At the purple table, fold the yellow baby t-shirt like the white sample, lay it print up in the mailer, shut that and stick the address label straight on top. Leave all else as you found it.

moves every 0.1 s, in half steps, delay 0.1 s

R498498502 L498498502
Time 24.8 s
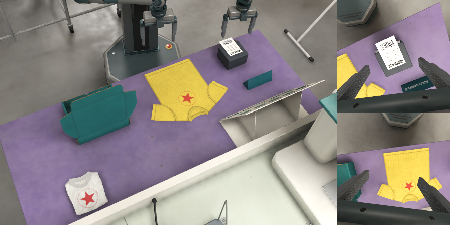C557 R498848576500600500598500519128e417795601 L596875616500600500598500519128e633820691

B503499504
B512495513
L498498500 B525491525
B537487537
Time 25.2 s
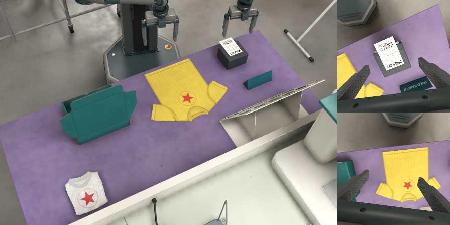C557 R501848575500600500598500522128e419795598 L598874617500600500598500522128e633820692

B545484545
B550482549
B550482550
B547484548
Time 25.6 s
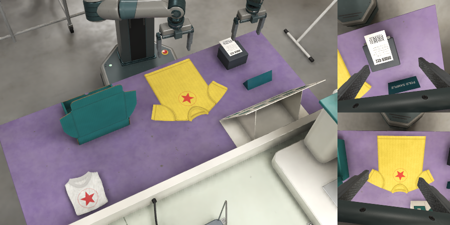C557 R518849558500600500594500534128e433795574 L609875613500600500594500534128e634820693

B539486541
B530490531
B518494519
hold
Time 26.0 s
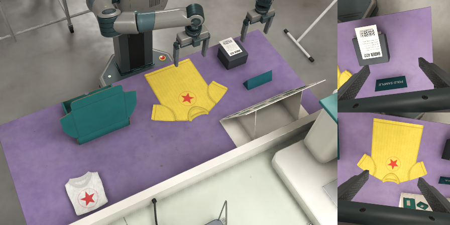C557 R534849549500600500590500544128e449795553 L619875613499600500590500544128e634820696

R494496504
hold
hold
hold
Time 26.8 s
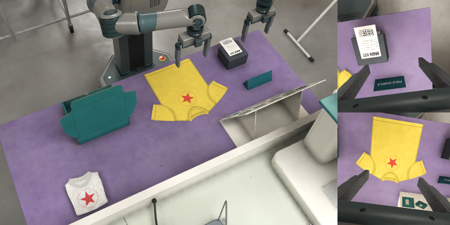C557 R535848549500600500589500545128e451795551 L619875613499600500589500545128e634820696

R506512496500500500484 L472498499500500500484
R518524490 L448500493
R526534487500500500492 L426502492500500500492
R534544483 L402502490
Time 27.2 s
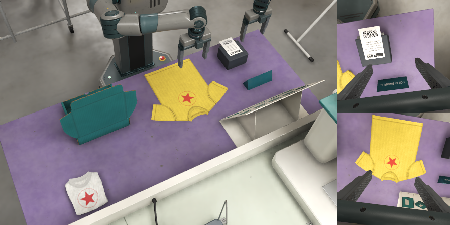C557 R537851548499600500589500545104e452796551 L614875613499600500589500545104e634820695

R538554481500500498492 L386502489500500500492e493480450
R543560479 L372502487e488472438
R545564477498500498492 L366504485500500500492
R545566477 L362506485
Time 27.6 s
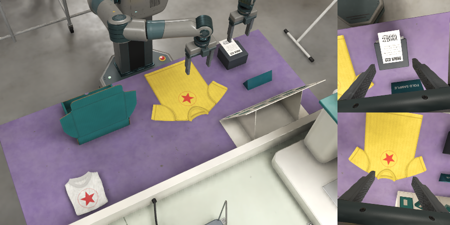C557 R544860544500600501589500545088e458802551 L595876610500600500589500545088e633817687

R541566479498500500492 L364508485500500500492
R538562481 L372508485e474476409
R532560483500500498494 L382510487500500502494e470476413
R526556485 L392514487e468480417
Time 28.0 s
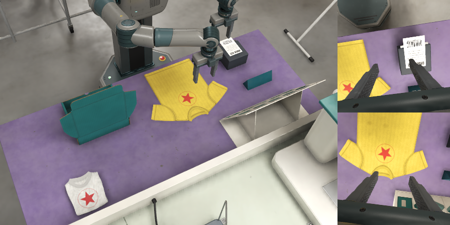C557 R552872540499600500589500545074e467809552 L573877608501600500589499545074e629812672

R520554488498500498494 L398520489500500502494
R518554490 L400530486
R516556490498500500495 L398538487498500502495
R516558490 L398548487e454508403
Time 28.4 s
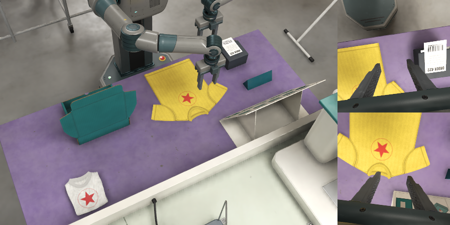C557 R556881538500600500589500545063e471815552 L556881606501600500589499545063e623809658

R516558490500500500494 L400552486500502502494e452512403
R514556492 L406556486500502500500e448514405
R512552492500500498495 L412554488500500500495
R510546494 L422550490
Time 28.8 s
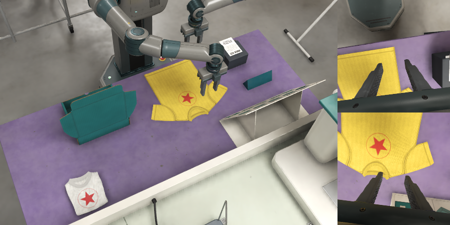C557 R559892536499600500589501545052e475821553 L539891603501600500590499545052e615810641

R508536494500500498494 L434544492498500502494
R506528498 L450534495
R504518498 L466524497
L480512498500500500500
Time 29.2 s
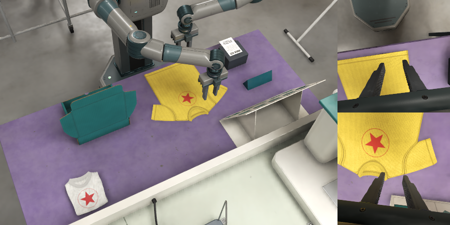C557 R560898535500600500589500545046e476826553 L529898602500600500589500545046e607813629

R498502502
hold
hold
hold
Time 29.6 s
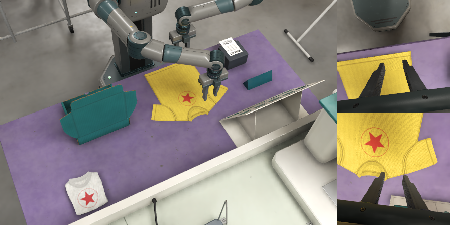C557 R560899535500600500589500545046e477827553 L527899601500600500589500545046e605814627

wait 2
R496496502 L496498502
L496496502
hold
R496496502
hold
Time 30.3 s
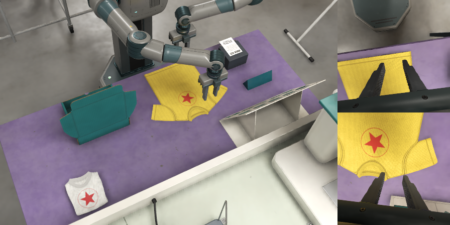C557 R560899535500600500589500545046e476827553 L527899602500600500589500545046e605814627

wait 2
R498506500 L498506502
R498514500 L498514502
R500530500 L498530502
R500540498 L500542500
R502552498 L500552500e502536490
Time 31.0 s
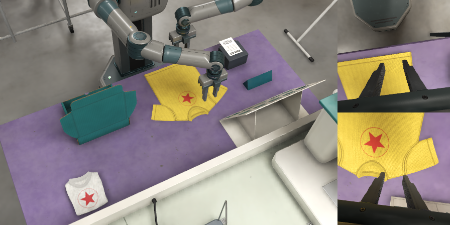C557 R560901535500600500589500545046e476828553 L527901602500600500589500545046e605816626

R502556496 L500556500e502538490
R502556496 L500556500e504536492
R500552496 L500552500
R502540498 L500542500
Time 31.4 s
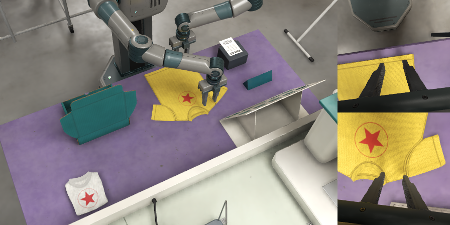C557 R561911534500600500589500545046e478834553 L527911601500600500589500545046e605822625

R500530500 L498530500
L498516500
R498506500
hold
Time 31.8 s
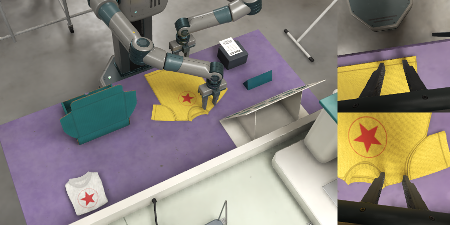C557 R561917534500600500589500545046e479837553 L528917601500600500589500545046e605826624

hold
hold
R496500502 L498502500
R496504502 L498504500
R496506500 L498506502
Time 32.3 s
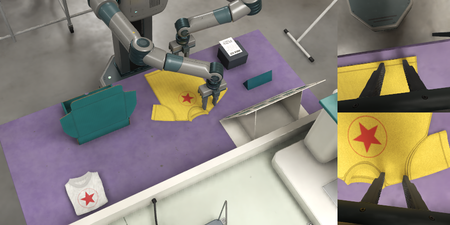C557 R561917534500600500589500545046e479838553 L528917601500600500589500545046e605827624

R498508500 L500508500
hold
hold
R498506500500500502500
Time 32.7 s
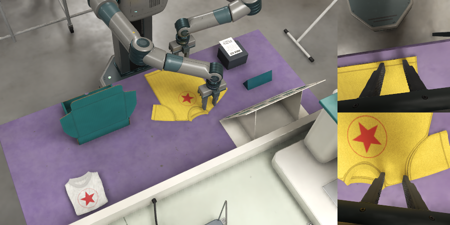C557 R561918534500600500589500545046e479838553 L528917601500600500589500545046e605827624

hold
L500508500500500500500
hold
R498506500500500498493 L500508500500500500493
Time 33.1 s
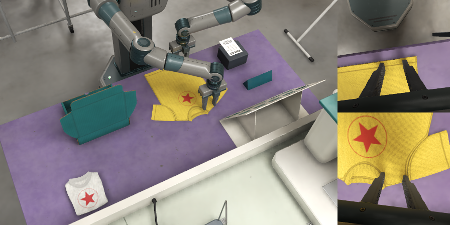C557 R561918534499600500589501545046e480838554 L528917601500600500589500545046e605827624

R498504500 L498506500
R498502502500500500494 L498504502500500500493
L498502502
R498502502500500500500
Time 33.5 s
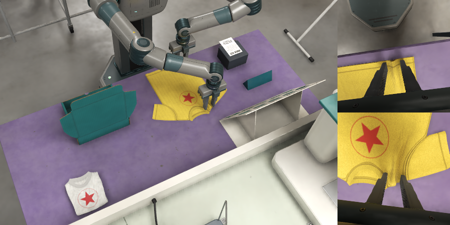C557 R561918534500600500589500545034e479838554 L528917601500600500589500545034e606827624

hold
R498502502500500498494 L498502502500500500494
hold
hold
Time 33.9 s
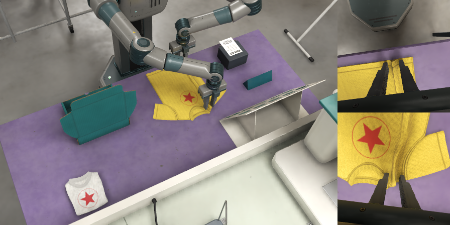C557 R561918534500600500589500545028e479838553 L528917601500600500589500545028e606827624

R498502502500500500500
R498502502500500500493 L500504502500500500492
hold
hold
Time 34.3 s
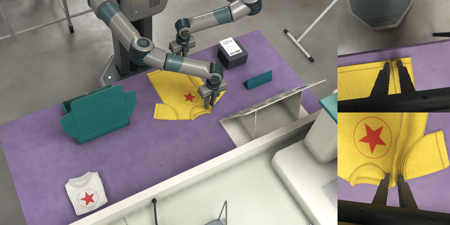C557 R561917534500600500589500545021e479838553 L528917601500600500589500545020e606827624

hold
R498502502500500500492 L498502500500500500493
hold
hold
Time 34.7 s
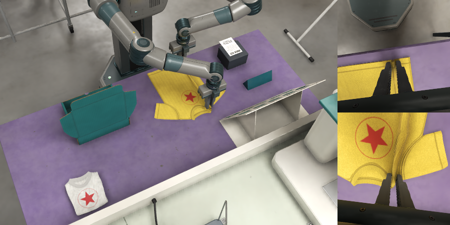C557 R561917534500600500589501545013e479838553 L528917601500600500589500545013e606827624

hold
R498502502500500500495 L498504502500500498495
hold
hold
hold
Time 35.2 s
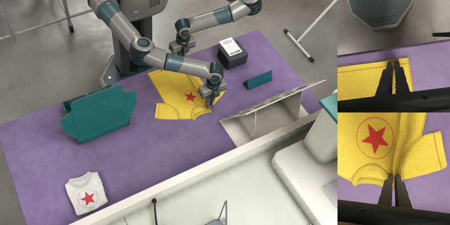C557 R561917534499600500589501545007e479838553 L528917601500600500589500545007e605827624

R500502502500500500495 L498502502500500500495
hold
hold
hold
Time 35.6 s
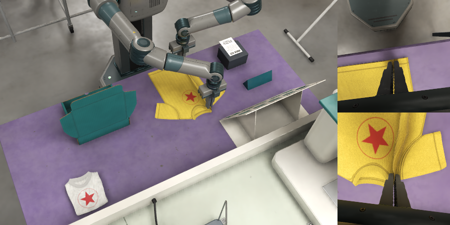C557 R561917534499600500589501545004e479838554 L528917601500600500589500545004e605827624

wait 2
R498496500 L498498502
R496488500 L498490500
R496476500 L496476500
R494460500 L494462500
R492446500 L492448500
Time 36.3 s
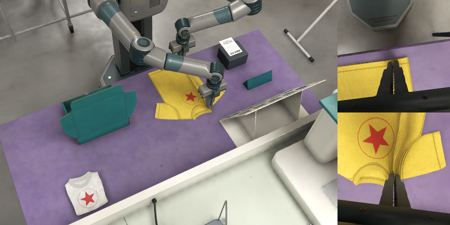C557 R561916533499600500589501545004e479837553 L528916601500600500589500545004e605826624

R492434498 L492438500
R492428498 L492428498e498450510
R492422498 L492422496e498448512
R490418498 L492418496e494444512
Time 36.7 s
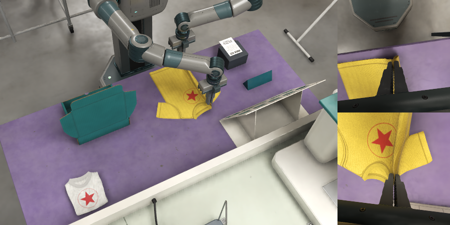C557 R560907533499600499589501545004e478832553 L527906601500600500589500545004e605820625

R490416498 L490418498e496446514
R492416500 L492418498
R494418500 L492420500
R494424500 L494424500
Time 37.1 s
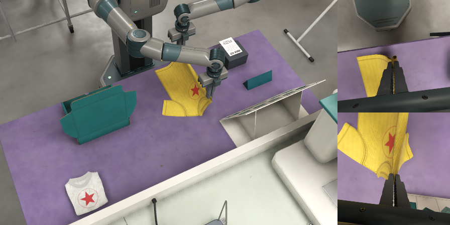C557 R559893532500600500589501545004e476824553 L525893600500600500589500545004e604810627

R494430500 L496430500
R496434502 L496434500
R498436502e510468516 L498438502
R500436502e512464520 L498438502
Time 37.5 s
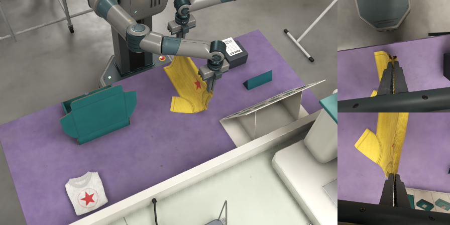C557 R558881532499600500589501545004e476817555 L525880600500600500589500545004e603803630

R500436504e514468520 L500436502e498466520
R500434504e516470520 L502434502e499466522
R502434504 L502434504e499466522
R502434504 L502434504
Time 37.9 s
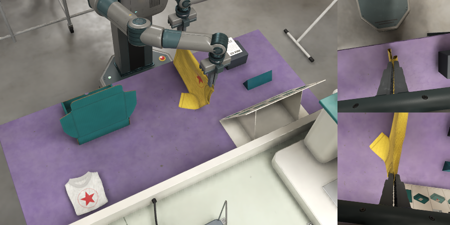C557 R559870533499600500589501545004e478811557 L525870600500600500589500545004e602796633

R502436504 L502436504
R502436504 L502438504
R502440504 L502440504
R502444504 L502446504
